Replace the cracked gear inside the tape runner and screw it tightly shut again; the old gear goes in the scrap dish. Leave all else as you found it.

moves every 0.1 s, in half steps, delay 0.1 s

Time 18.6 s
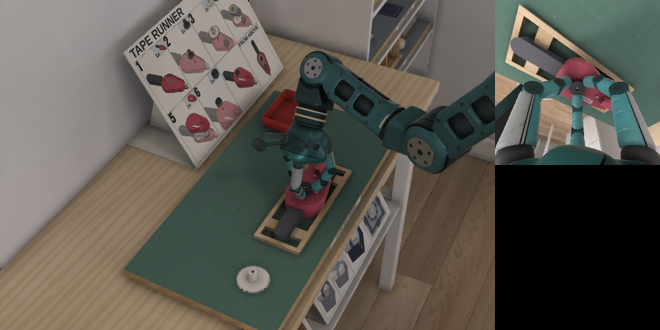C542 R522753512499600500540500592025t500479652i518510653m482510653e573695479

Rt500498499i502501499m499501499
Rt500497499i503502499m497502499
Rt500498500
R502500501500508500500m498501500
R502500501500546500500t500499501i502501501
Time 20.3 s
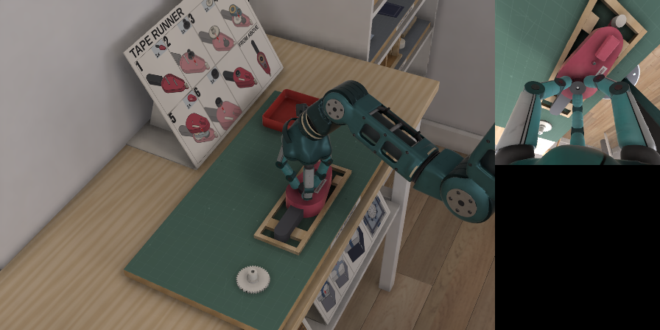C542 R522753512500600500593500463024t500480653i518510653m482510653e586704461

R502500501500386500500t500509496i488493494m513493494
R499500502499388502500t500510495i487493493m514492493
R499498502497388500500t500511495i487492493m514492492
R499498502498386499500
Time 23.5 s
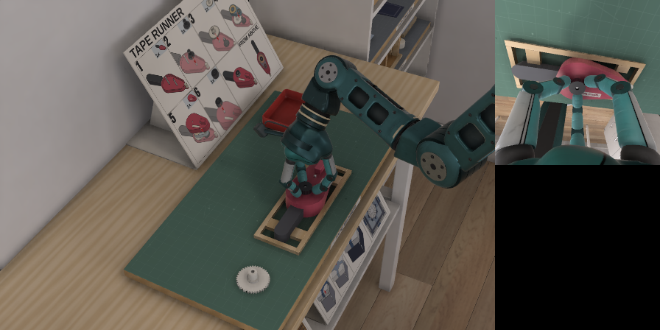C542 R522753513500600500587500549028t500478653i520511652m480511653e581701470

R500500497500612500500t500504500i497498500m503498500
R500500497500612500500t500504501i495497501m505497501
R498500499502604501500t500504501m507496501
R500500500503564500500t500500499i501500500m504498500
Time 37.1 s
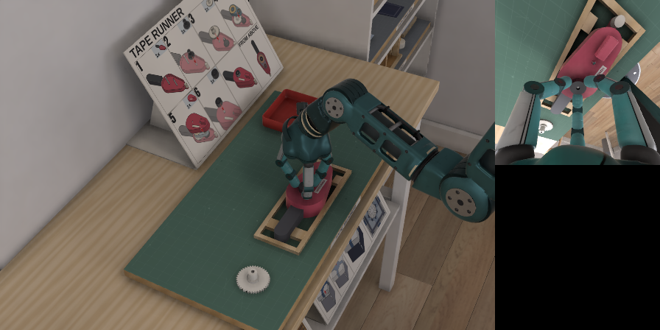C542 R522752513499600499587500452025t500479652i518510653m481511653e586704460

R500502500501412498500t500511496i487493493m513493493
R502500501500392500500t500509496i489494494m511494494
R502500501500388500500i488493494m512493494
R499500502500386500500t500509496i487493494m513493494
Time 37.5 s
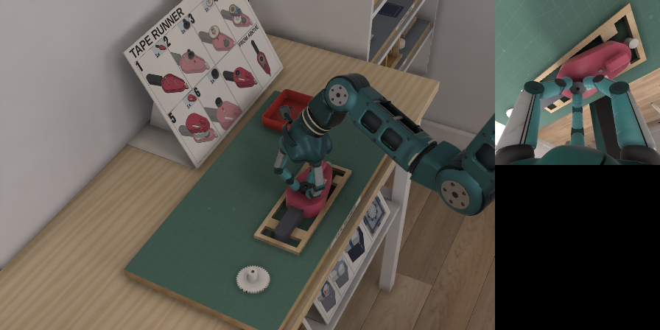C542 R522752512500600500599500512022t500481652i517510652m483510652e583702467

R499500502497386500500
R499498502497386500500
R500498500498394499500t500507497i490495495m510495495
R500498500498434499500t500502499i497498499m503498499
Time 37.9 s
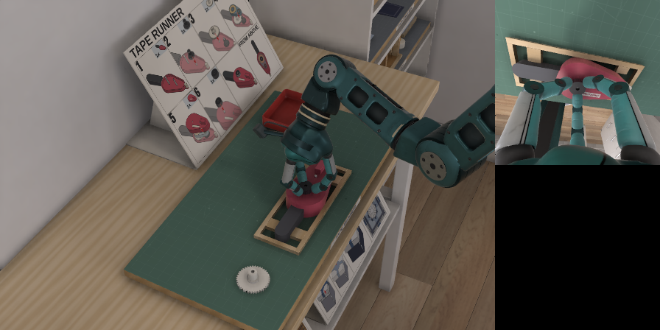C542 R522752512500600500565500576022t500481651i516510652m482510652e577697476

R500498500498484499500t500499500i501500500m499500500
R502500501500542500500t500499500i501501500
R502500501500586500500t500498500i502501500m499501500
R502500501500608500500t500498500i502501500m498501500
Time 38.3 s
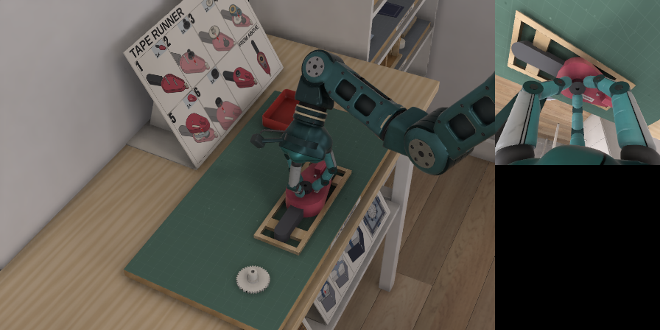C542 R522752513500600500553500585025t500480652i518510652m481511652e575696478

R500500500500612500500t500498500i502501500
R500500497500612500500
R500500497500612500500t500502500i498499500m502499500
R501500498502612501500t500504500i496498500m504498500
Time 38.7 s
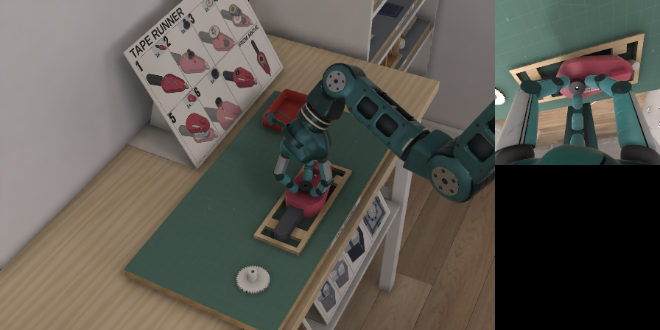C542 R522752513501600499600499508030t500477652i520512652m479512652e584703465

R501500498502604501500
R498500499502564501500t500499500i498499500m504498500
R498500499502514501500t500503499i495497498m504498498
R500502500501456498500t500507497i490494495m509495495
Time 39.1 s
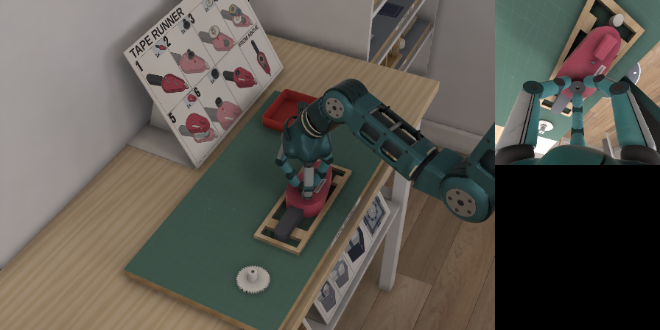C542 R522752513500600500587500451025t500479652i518510653m482510653e586704460

R500502500500412497500t500511495i486492492m513492492
R500500500500392500500
R500500500499388502500t500509496m512493494
R499498502499388502500
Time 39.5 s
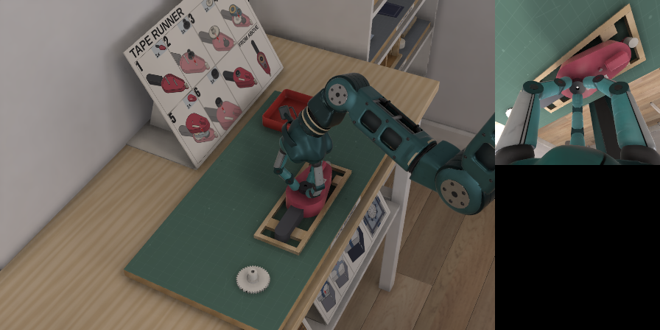C542 R522752512501600500600499502022t500481651i517510652m483510651e584703465

R499498502500388500500
R499498502500388500500
R499498502498394499500t500507498i490495496m509495496
R499498502498434499500t500502499i497498499m503498499
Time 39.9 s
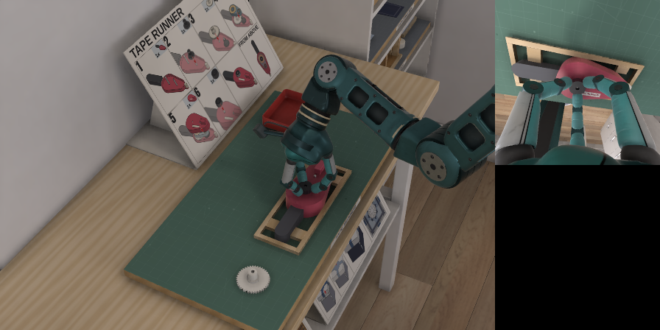C542 R522752512500600500558500582022t500481651i517510652m483510652e574696478

R500498500500484500500t500499500i501500500m499500500
R502500501500542500500i501501500
R502500501500588500500t500498500i501501500m499501500
R500500500500610500500t500498500i502501500m498501500
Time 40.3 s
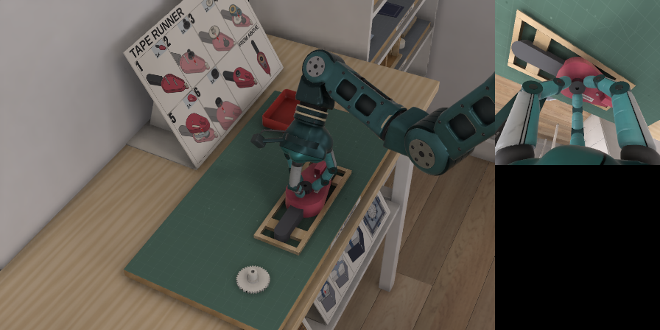C542 R522752512500600500552500585025t500479652i518510652m482511652e575696478

R500500500500612500500t500498499
R501500498500612500500i502501500
R500500497500612500500t500502500i498499500m502499500
R498500499500612500500t500508501i496498500m504498500
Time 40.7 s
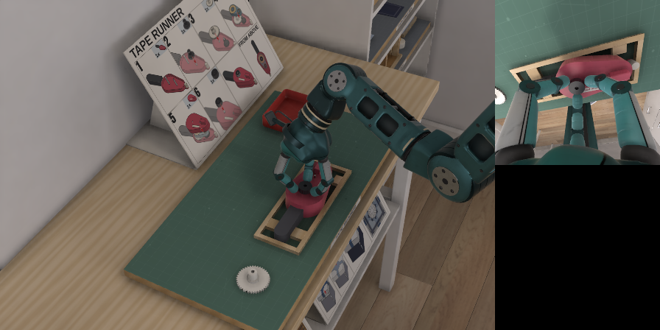C542 R522752513500600499598500519030t500476651i520511652m480512652e583702467

R500500500503604500500t500508501
R500500500503564500500t500499500i499500500m501500500
R498502499502524501500t500502498i494496497m506496497
Rt500506496i488493494m511494494
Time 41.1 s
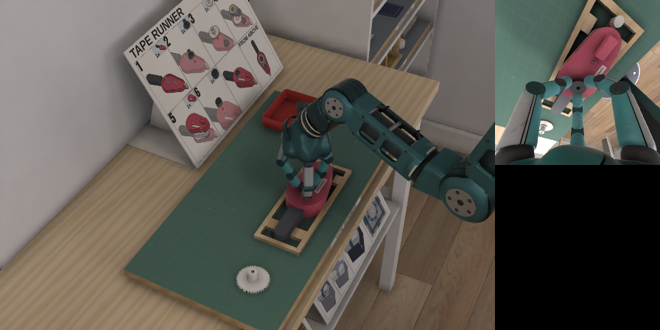C542 R522752513500600500587500451026t500480653i519511653m481511653e586704460

R500500500t500504498i492495496m508496496
Rt500505498i491495496m508495496
R500500500500492500500m509495496
R501500498498452499500t500506498i490494496
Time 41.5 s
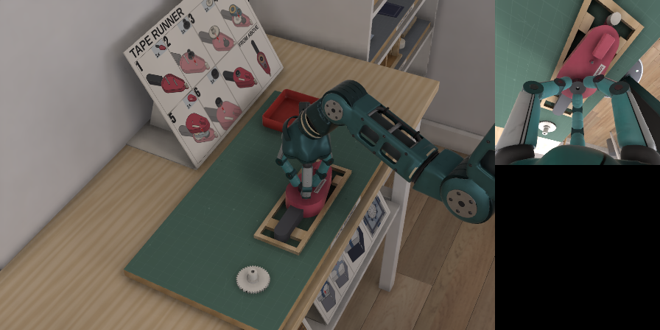C542 R522752513500600500587500450023t500481652i517510652m482510652e586704460

R501500498498412499500i490494495
R502500501500392500500t500507497i489494494m510494495
R500500503500388500500t500508496i488493493m512493494
R500500503500388500500i487493494m513492494
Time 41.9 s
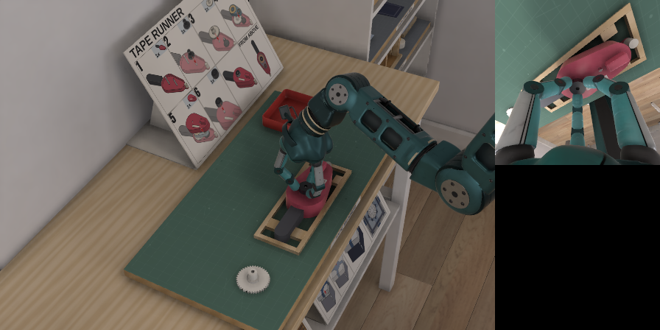C542 R522752512501600500599499513023t500481652i517510652m482510652e583702467

R499500502499386502500
R499500502499388502500i487493494
R500498500498396499500t500506497i490494495m510494495
R500498500498434499500t500502499i497498498m503498498
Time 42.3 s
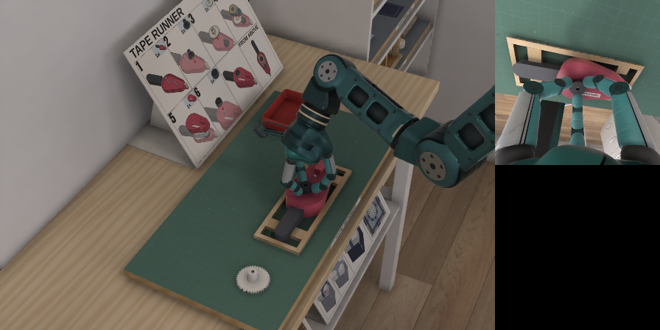C542 R522752512499600500558500582022t500481651i517510652m483510652e574696478

R500500500498484499500t500499500i501500500m499500500
R502500501501542498500t500499500i501501500m499501500
R502500501501588498500t500498500i502501500m499501500
R502500501500608500500t500498500i502501500m498501500
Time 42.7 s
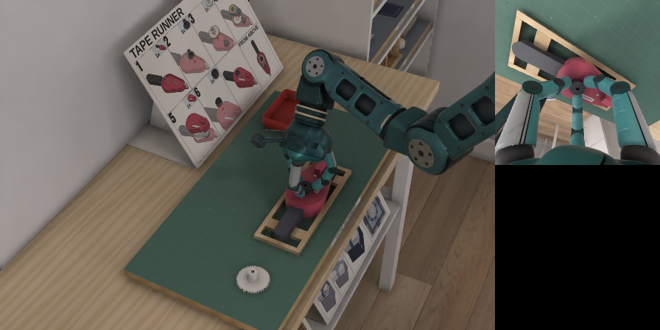C542 R522752512500600500560500580026t500479652i518511652m481511652e577697475

R500500500500612500500t500498500i502501500
R501500498500612500500
R500500497502612501500t500501500i498499500m502499500
R500500497502612501500t500503500i496498500m503498500
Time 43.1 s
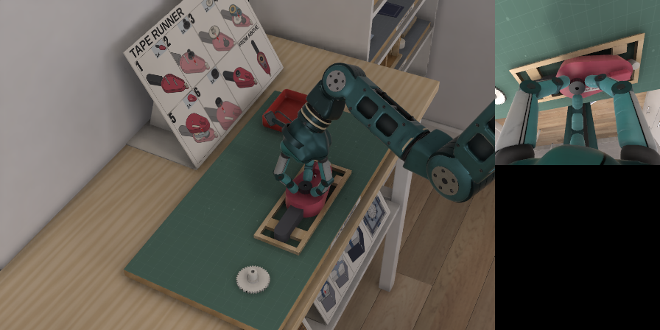C542 R522752513501600499598499519030t500477652i520512652m479512652e583702468

R498500499502604501500t500503500m503498500
R500500500502564501500t500503501i496498500m504498500
R500500500501516498500t500499500i498499499m501500500
R500502500501458498500t500503498i493496497m506497497
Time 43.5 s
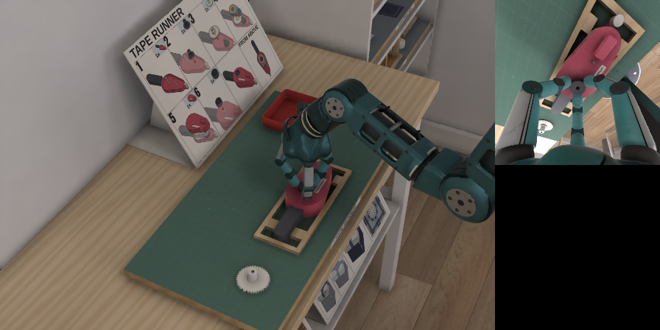C542 R522752513499600500588500452025t500479653i518510653m482511653e586704461

R500502500500412500500t500508496i489494494m511494494
R500500500500392500500t500510496i486492492m513493493
R500500500500388500500i487492493m512493494
R499498502500388500500
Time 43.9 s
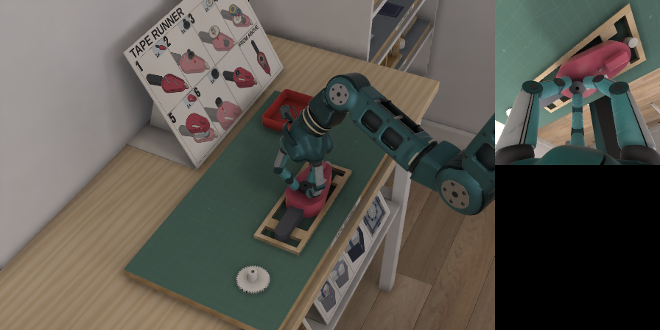C542 R522752512500600500599499513022t500480651i517510652m483510651e583702467

R499498502500386500500
R499498502498388499500
R499498502498396499500t500506497i490494495m509495496
R500498500497434500500t500502499i497498499m503498499
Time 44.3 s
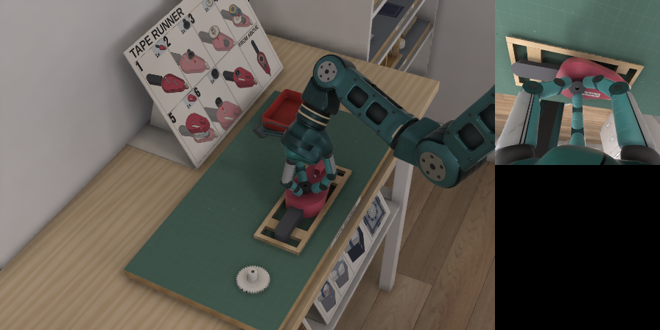C542 R522752512500600500557500582022t500480651i516509652m483510651e574696478

R500498500500484500500t500499500i501500500m499500500
R502500501501544498500t500499500i501501500
R502500501501588498500t500498500i501501500m499501500
R502500501500608500500t500498500i502501500m498501500
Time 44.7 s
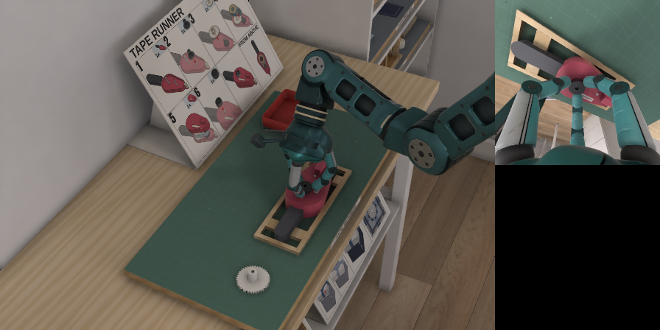C542 R522752512501600500561500580026t500478652i518510652m482511652e577697475

R500500500500612500500
R498500499500612500500
R498500499502612501500t500501500i498499500m502499500
R501500498502612501500t500503500i496498500m503498500
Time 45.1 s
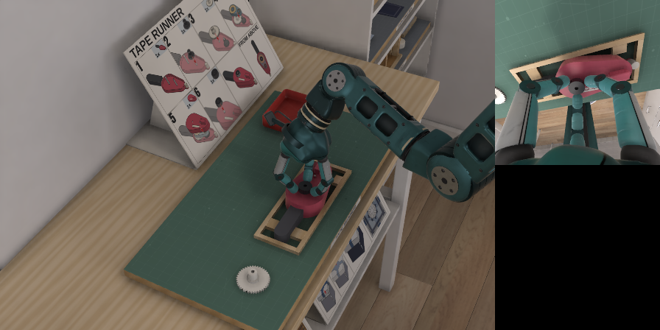C542 R522752513501600499600499509029t500476652i519511652m480512652e584703465

R501500498502604501500
R498500499502564501500t500503501i496498500m499500500
R497500500502518501500t500501500i497498499m503498499
R500500500501478498500t500505498i492495496m509495496
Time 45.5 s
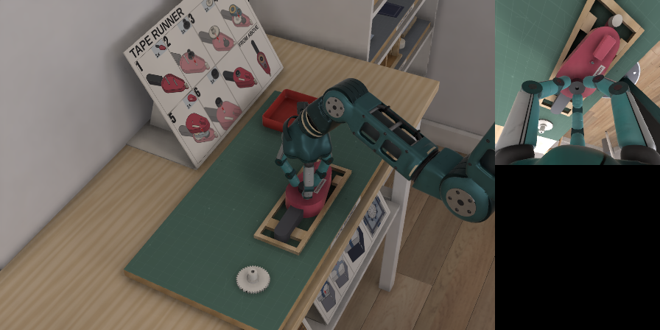C542 R522752513500600499587500451025t500479653i517510653m481511652e586704461

R500502500501452498500t500505497i490494495m510494496
R500500500500442500500
R500500500500444500500t500503498i493496496m507496497
R500500500500464500500t500501500i498499499m502499499
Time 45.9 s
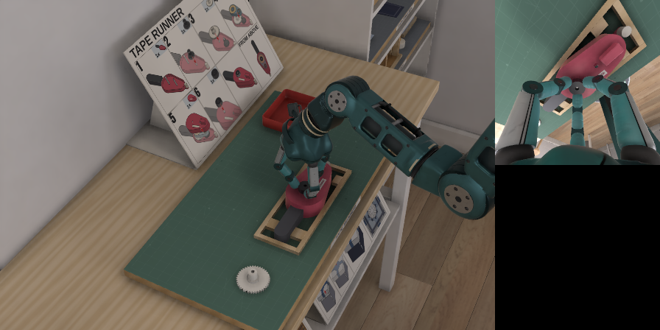C542 R522752512500600500598500478023t500480652i516509652m482510652e586704462

R500500500499492502500t500500501i501500500m499500500
R500500500500524500500t500499500i501501500m499501500
R500500500500548500500i498499499m502499499
R500500500500558500500t500504498i493496497m507496497
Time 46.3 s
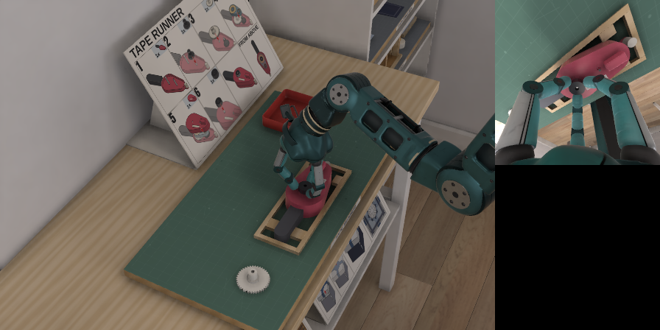C542 R522752513500600500598500481026t500479652i517510652m481511652e586704462

R500500500500556500500t500507498i491495496m509495496
R498500499500536500500i491495496m509495496
R498498499500506500500i491495496m509494496
R500498500500456500500
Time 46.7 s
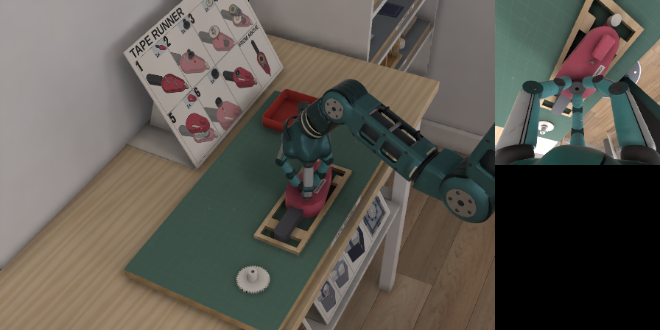C542 R522752512500600500587500451023t500480652i516509652m482510652e586704460

R500498500500412500500t500506497
R500498500500392500500t500507497i490494495
R499498502500388500500t500508496i489493494m511494495
R499498502499386502500t500509496i487493493m512493494
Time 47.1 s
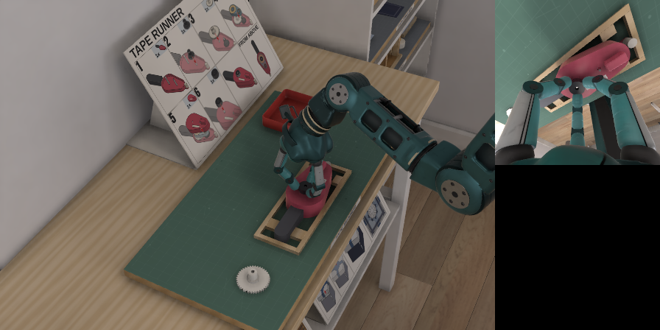C542 R522752512501600500599499512023t500480652i516509652m482510652e583702467

R499496502499386502500i487492493m513493494
R499496502500388500500
R500496500500396500500
R500496500498434499500
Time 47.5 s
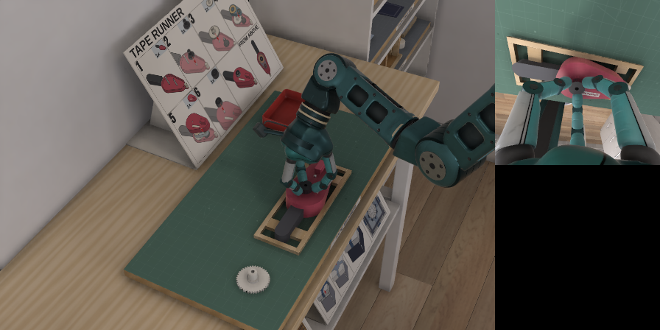C542 R522752513500600501557500582022t500480652i516509652m483510652e574696478

R500496500498476499500
R500496500
hold
hold
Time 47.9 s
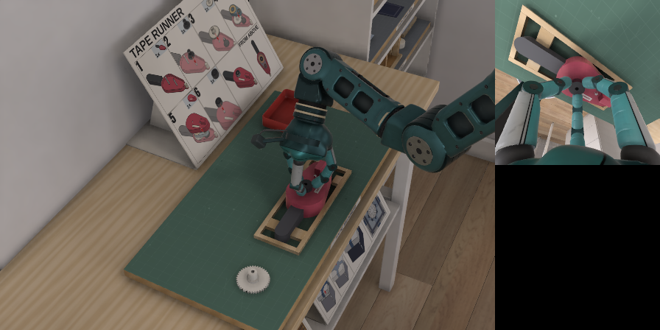C542 R522751512500600500540500592022t500480652i516509652m483510652e573694479

hold
R500490500
R500480500
R496478502500506500500
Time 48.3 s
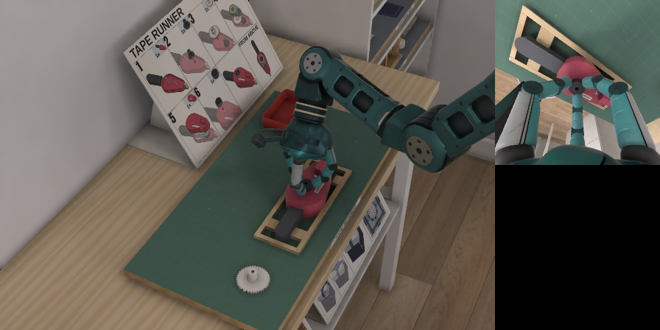C542 R522749512500600500540500592022t500480652i516509652m483510652e573694479

R488482506500514500500
R474486513500524500500
R462490519500530500500
R457496519500534500500
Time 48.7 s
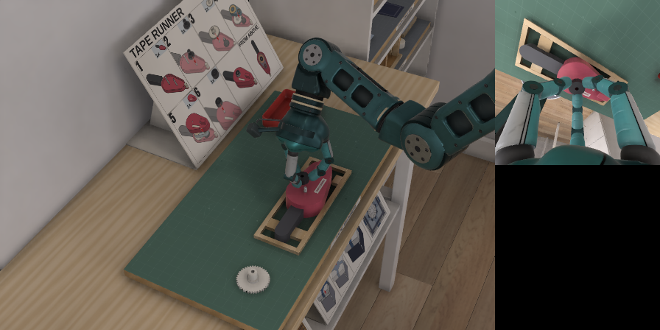C542 R518746514500600500552500586022t500480652i516509652m483510652e570692481

R455498521500536500500
R455500521500536500500
R454502522500536500500
R457512522502536501500
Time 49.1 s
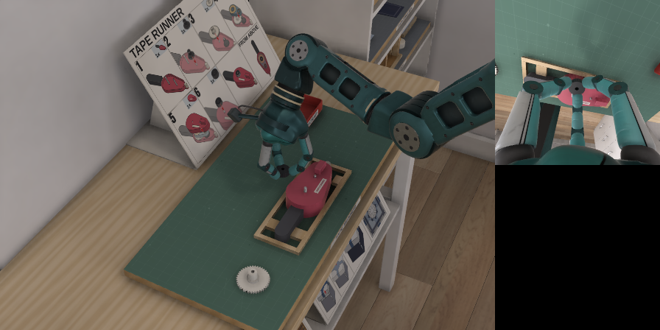C542 R509746519501600499572500569022t500480652i516509652m483510652e565688484

R461520520502536501500
R468528515500534503500
R476536511499532502500
R487534507500526500500
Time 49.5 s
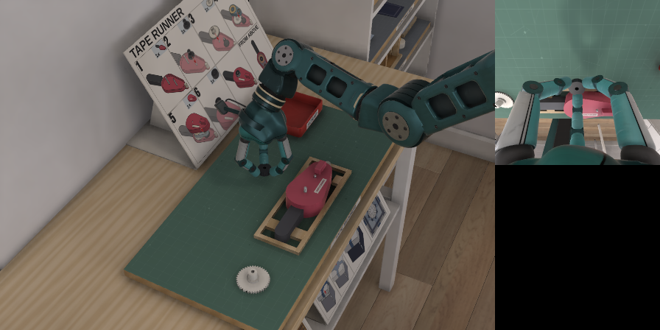C542 R501751523500600498588500548022t500480652i516509652m483510652e562685486

R495528503502520501500
R500532500502512501500
R501538498
R500530500
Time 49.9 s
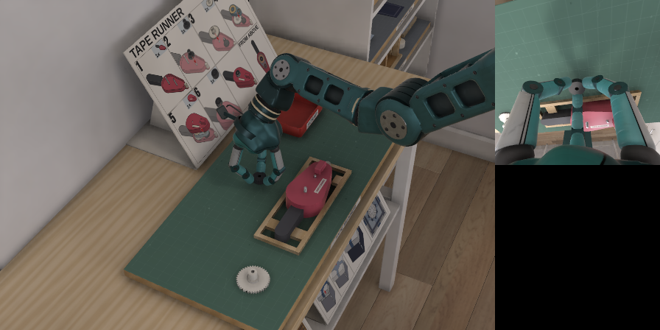C542 R499757523501600498593500536022t500480652i516509652m483510652e562685486

R500520500t500507497i491494495m510494495
Rt500502499i497498499m503498499
R500502500t500499500i501500500m499500500
Rt500499500m499501500
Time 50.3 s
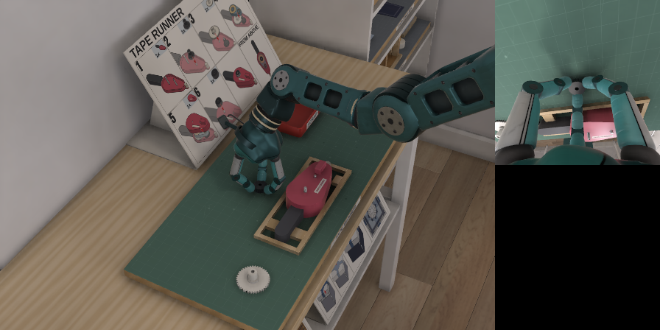C542 R499762523500600499593500536023t500479652i516509652m482510652e561684486

Rt500498500i501501500m499501500
Rt500498500i502501500m498501500
Rt500497500i503502500m497502500
Ri504502500
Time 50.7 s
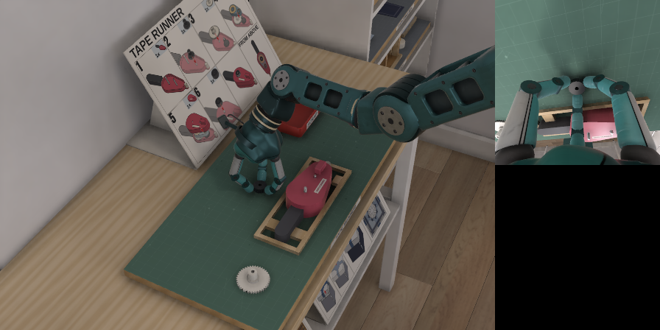C542 R499762523500600499593500536028t500477652i518510652m480512652e561684487

Rt500498500i504502500
R498494499t500498500
R500484500i502501500m499501500
R501466498500496500500t500493500i506504500m494503500
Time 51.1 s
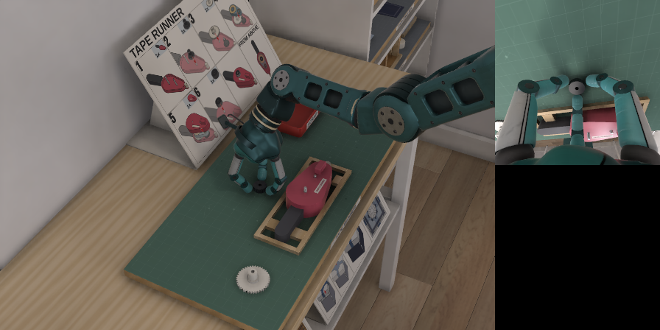C542 R499761523500600499593500536034t500474652i522513652m478513652e561684486

R504448498500490500500t500488500i511506500m490506500
R511440496500488500500t500484500i514508500m486508500
R521444493500486500500t500483500i516509500m484509500
R533458488500486500500t500483500i516509500m484509500
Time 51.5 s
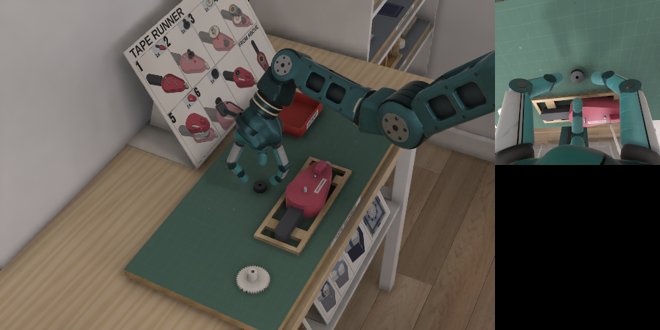C542 R501750523500600499590501543063t500459652i534520652m466520652e564688484

R544470484501486498500t500486500i513508500m487508500
R557484479501482498500
R568494475498480499500
R565506475498482499500
